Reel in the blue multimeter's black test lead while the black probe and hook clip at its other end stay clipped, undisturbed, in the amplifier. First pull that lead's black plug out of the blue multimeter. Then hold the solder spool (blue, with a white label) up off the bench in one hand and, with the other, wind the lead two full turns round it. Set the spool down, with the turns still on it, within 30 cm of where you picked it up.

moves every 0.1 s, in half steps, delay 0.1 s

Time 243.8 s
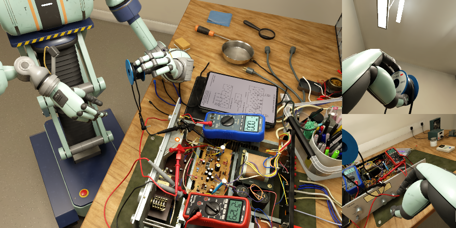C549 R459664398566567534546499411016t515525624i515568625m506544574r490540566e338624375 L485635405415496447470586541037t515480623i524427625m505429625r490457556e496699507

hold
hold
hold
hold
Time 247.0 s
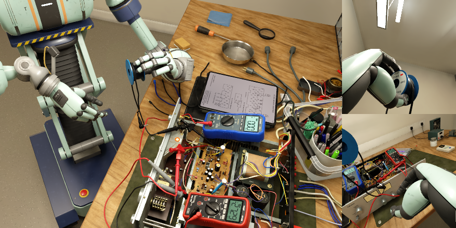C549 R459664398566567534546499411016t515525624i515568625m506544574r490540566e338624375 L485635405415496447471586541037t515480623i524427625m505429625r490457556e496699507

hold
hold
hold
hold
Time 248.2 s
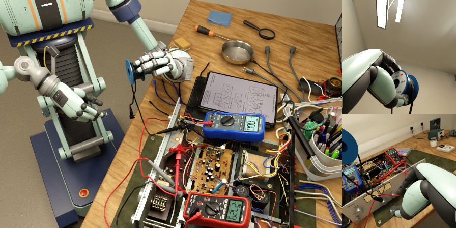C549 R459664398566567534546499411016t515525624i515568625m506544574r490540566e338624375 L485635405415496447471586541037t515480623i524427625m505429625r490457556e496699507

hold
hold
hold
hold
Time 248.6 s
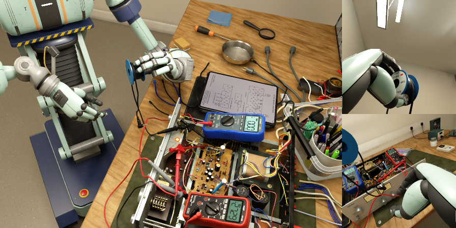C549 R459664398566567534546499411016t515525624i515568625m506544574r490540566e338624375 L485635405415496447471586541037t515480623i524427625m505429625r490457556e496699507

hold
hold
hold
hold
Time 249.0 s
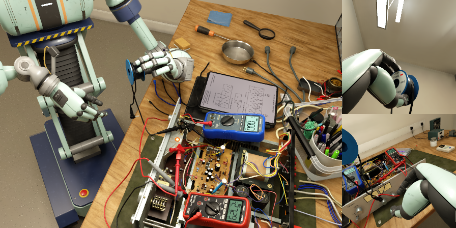C549 R459664398566567534546499411016t515525624i515568625m506544574r490540566e338624375 L485635405415496447471586541037t515480623i524427625m505429625r490457556e496699507

hold
hold
hold
hold
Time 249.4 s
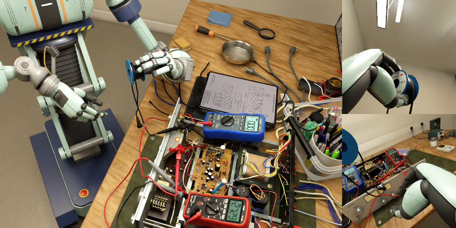C549 R459664398566567534546499411016t515525624i515568625m506544574r490540566e338624375 L485635405415496447471586541037t515480623i524427625m505429625r490457556e496699507

hold
hold
hold
hold
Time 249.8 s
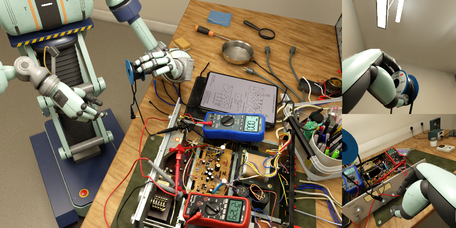C549 R459664398566567534546499411016t515525624i515568625m506544574r490540566e338624375 L485635405415496447471586541037t515480623i524427625m505429625r490457556e496699507

hold
hold
hold
hold
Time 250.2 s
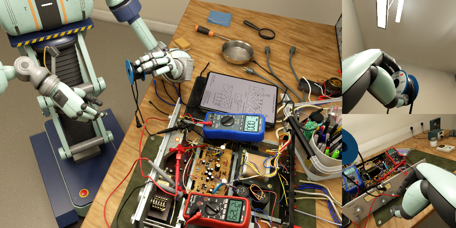C549 R459664398566567534546499411016t515525624i515568625m506544574r490540566e338624375 L485635405415496447471586541037t515480623i524427625m505429625r490457556e496699507

hold
hold
hold
hold
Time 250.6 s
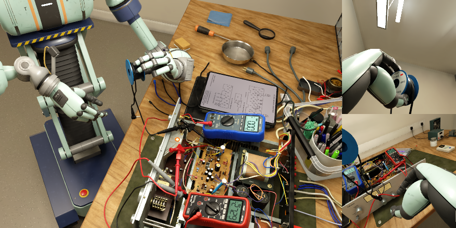C549 R459664398566567534546499411016t515525624i515568625m506544574r490540566e338624375 L485635405415496447471586541037t515480623i524427625m505429625r490457556e496699507

hold
hold
hold
hold
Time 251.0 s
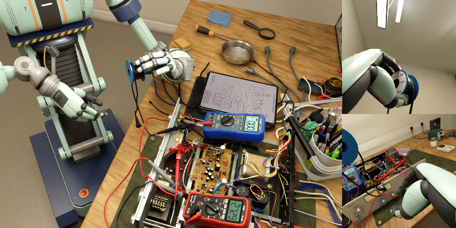C549 R459664398566567534546499411016t515525624i515568625m506544574r490540566e338624375 L485635405415496447471586541037t515480623i524427625m505429625r490457556e496699507

hold
hold
hold
hold
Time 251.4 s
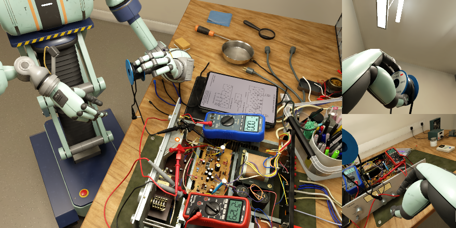C549 R459664398566567534546499411016t515525624i515568625m506544574r490540566e338624375 L485635405415496447471586541037t515480623i524427625m505429625r490457556e496699507

hold
hold
hold
hold
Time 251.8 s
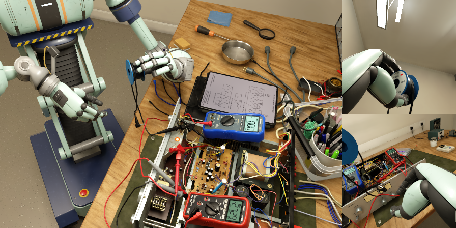C549 R459664398566567534546499411016t515525624i515568625m506544574r490540566e338624375 L485635405415496447471586541037t515480623i524427625m505429625r490457556e496699507

hold
hold
hold
hold
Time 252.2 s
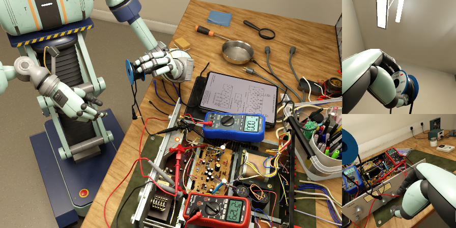C549 R459664398566567534546499411016t515525624i515568625m506544574r490540566e338624375 L485635405415496447471586541037t515480623i524427625m505429625r490457556e496699507

hold
hold
hold
hold
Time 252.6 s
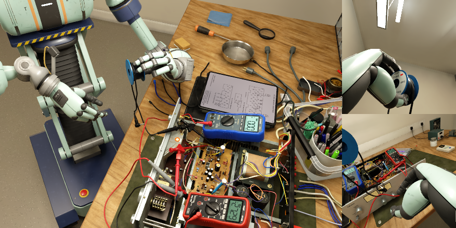C549 R459664398566567534546499411016t515525624i515568625m506544574r490540566e338624375 L485635405415496447471586541037t515480623i524427625m505429625r490457556e496699507

hold
hold
hold
hold
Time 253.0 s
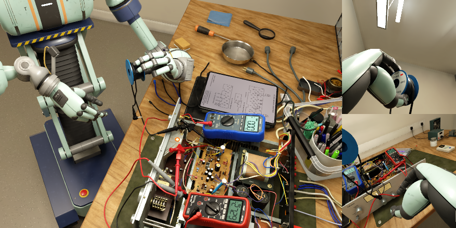C549 R459664398566567534546499411016t515525624i515568625m506544574r490540566e338624375 L485635405415496447471586541037t515480623i524427625m505429625r490457556e496699507

hold
hold
hold
hold
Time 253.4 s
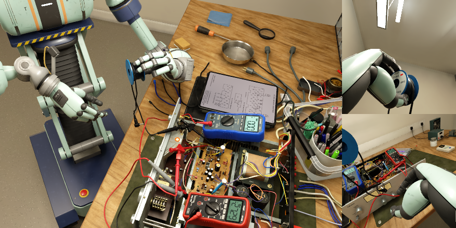C549 R459664398566567534546499411016t515525624i515568625m506544574r490540566e338624375 L485635405415496447471586541037t515480623i524427625m505429625r490457556e496699507

hold
hold
hold
hold
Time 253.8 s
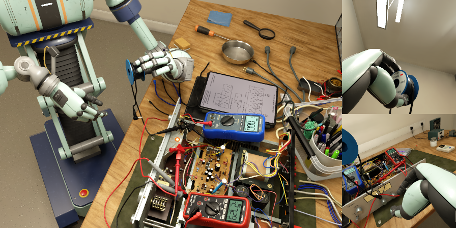C549 R459664398566567534546499411016t515525624i515568625m506544574r490540566e338624375 L485635405415496447471586541037t515480623i524427625m505429625r490457556e496699507

hold
hold
hold
hold
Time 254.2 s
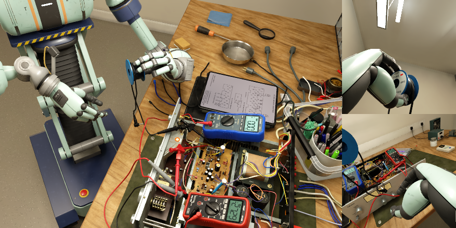C549 R459664398566567534546499411016t515525624i515568625m506544574r490540566e338624375 L485635405415496447471586541037t515480623i524427625m505429625r490457556e496699507

hold
hold
hold
hold
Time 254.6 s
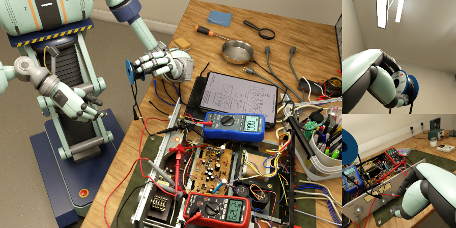C549 R459664398566567534546499411016t515525624i515568625m506544574r490540566e338624375 L485635405415496447471586541037t515480623i524427625m505429625r490457556e496699507

hold
hold
hold
hold
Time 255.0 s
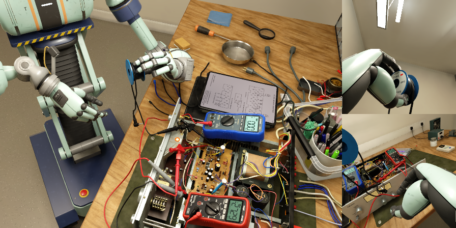C549 R459664398566567534546499411016t515525624i515568625m506544574r490540566e338624375 L485635405415496447471586541037t515480623i524427625m505429625r490457556e496699507

hold
hold
hold
hold
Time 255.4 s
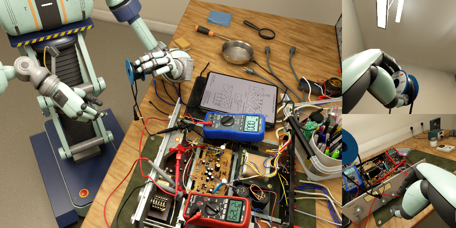C549 R459664398566567534546499411016t515525624i515568625m506544574r490540566e338624375 L485635405415496447471586541037t515480623i524427625m505429625r490457556e496699507

hold
hold
hold
hold
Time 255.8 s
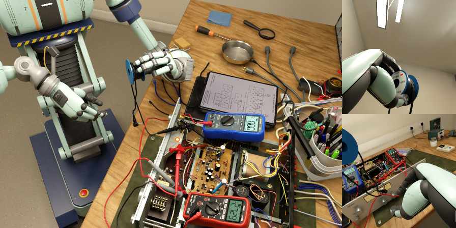C549 R459664398566567534546499411016t515525624i515568625m506544574r490540566e338624375 L485635405415496447471586541037t515480623i524427625m505429625r490457556e496699507

hold
hold
hold
hold
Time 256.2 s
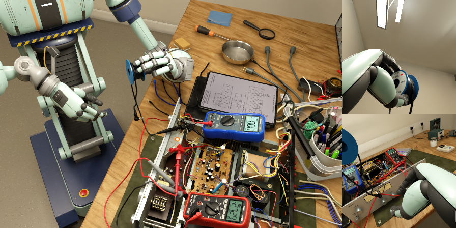C549 R459664398566567534546499411016t515525624i515568625m506544574r490540566e338624375 L485635405415496447471586541037t515480623i524427625m505429625r490457556e496699507

hold
hold
hold
hold
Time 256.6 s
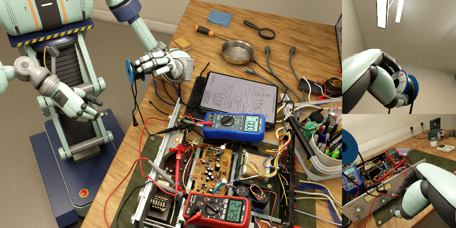C549 R459664398566567534546499411016t515525624i515568625m506544574r490540566e338624375 L485635405415496447471586541037t515480623i524427625m505429625r490457556e496699507

hold
hold
hold
hold
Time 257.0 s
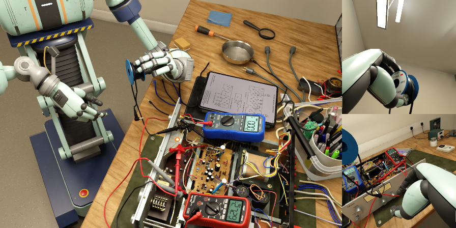C549 R459664398566567534546499411016t515525624i515568625m506544574r490540566e338624375 L485635405415496447471586541037t515480623i524427625m505429625r490457556e496699507

hold
hold
hold
hold
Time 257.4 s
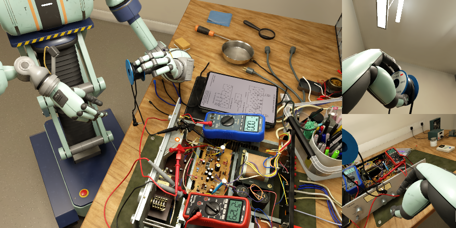C549 R459664398566567534546499411016t515525624i515568625m506544574r490540566e338624375 L485635405415496447471586541037t515480623i524427625m505429625r490457556e496699507

hold
hold
hold
hold
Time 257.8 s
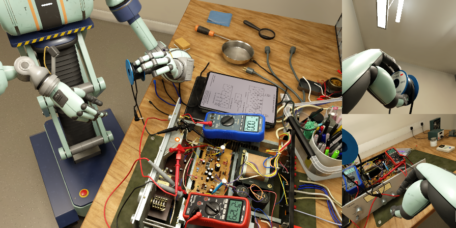C549 R459664398566567534546499411016t515525624i515568625m506544574r490540566e338624375 L485635405415496447471586541037t515480623i524427625m505429625r490457556e496699507

hold
hold
hold
hold
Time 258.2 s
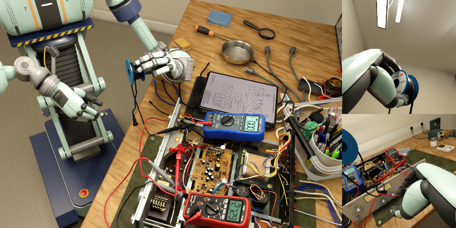C549 R459664398566567534546499411016t515525624i515568625m506544574r490540566e338624375 L485635405415496447471586541037t515480623i524427625m505429625r490457556e496699507

hold
hold
hold
hold
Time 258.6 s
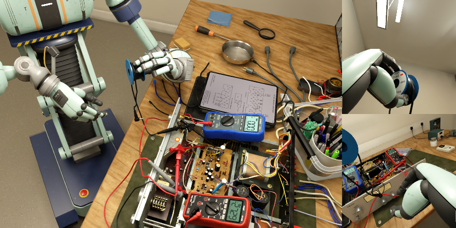C549 R459664398566567534546499411016t515525624i515568625m506544574r490540566e338624375 L485635405415496447471586541037t515480623i524427625m505429625r490457556e496699507

hold
hold
hold
hold
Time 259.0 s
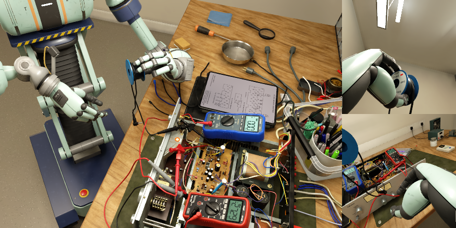C549 R459664398566567534546499411016t515525624i515568625m506544574r490540566e338624375 L485635405415496447471586541037t515480623i524427625m505429625r490457556e496699507

hold
hold
hold
hold
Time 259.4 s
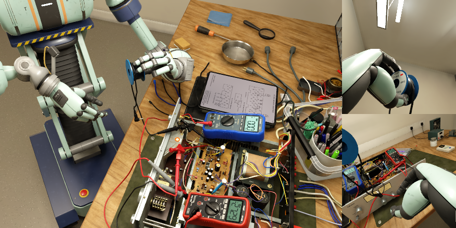C549 R459664398566567534546499411016t515525624i515568625m506544574r490540566e338624375 L485635405415496447471586541037t515480623i524427625m505429625r490457556e496699507

hold
hold
hold
hold
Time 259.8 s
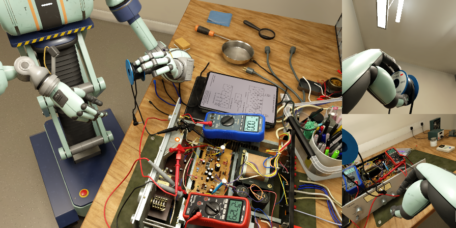C549 R459664398566567534546499411016t515525624i515568625m506544574r490540566e338624375 L485635405415496447471586541037t515480623i524427625m505429625r490457556e496699507

hold
hold
hold
hold
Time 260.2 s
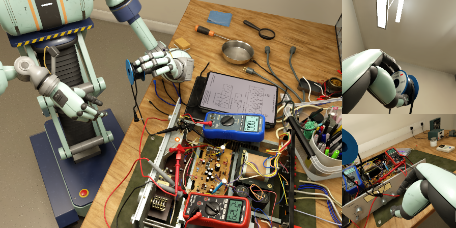C549 R459664398566567534546499411016t515525624i515568625m506544574r490540566e338624375 L485635405415496447471586541037t515480623i524427625m505429625r490457556e496699507

hold
hold
hold
hold
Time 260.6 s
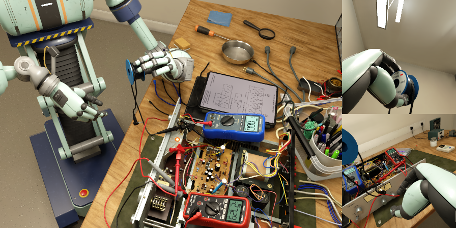C549 R459664398566567534546499411016t515525624i515568625m506544574r490540566e338624375 L485635405415496447471586541037t515480623i524427625m505429625r490457556e496699507

hold
hold
hold
hold
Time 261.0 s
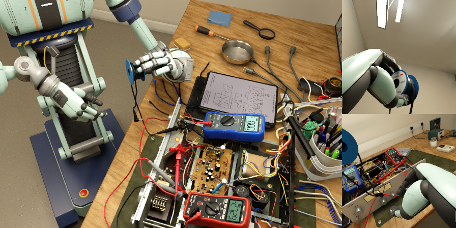C549 R459664398566567534546499411016t515525624i515568625m506544574r490540566e338624375 L485635405415496447471586541037t515480623i524427625m505429625r490457556e496699507

hold
hold
hold
hold
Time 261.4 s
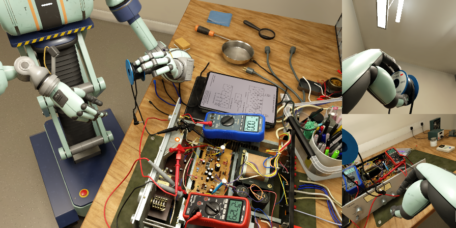C549 R459664398566567534546499411016t515525624i515568625m506544574r490540566e338624375 L485635405415496447471586541037t515480623i524427625m505429625r490457556e496699507

hold
hold
hold
hold
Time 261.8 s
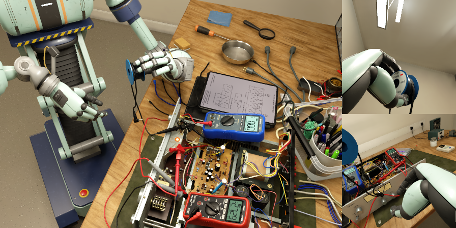C549 R459664398566567534546499411016t515525624i515568625m506544574r490540566e338624375 L485635405415496447471586541037t515480623i524427625m505429625r490457556e496699507

hold
hold
hold
hold
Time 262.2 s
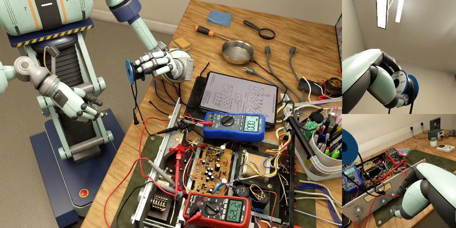C549 R459664398566567534546499411016t515525624i515568625m506544574r490540566e338624375 L485635405415496447471586541037t515480623i524427625m505429625r490457556e496699507

hold
hold
hold
hold
